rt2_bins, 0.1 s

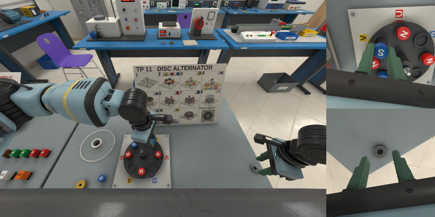R 294 -380 47, 0 0 -100, 92 -38 0, 42. L 380 45 85, -5 -16 -99, -97 26 1, 23. Base. Head 0 50. Camera 187 -1 517, 64 0 -77, 0 -100 0

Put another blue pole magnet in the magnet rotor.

0 128 128 128 128 128 128 157 128 127 126 127 128 128 222 128 128 128 128 128
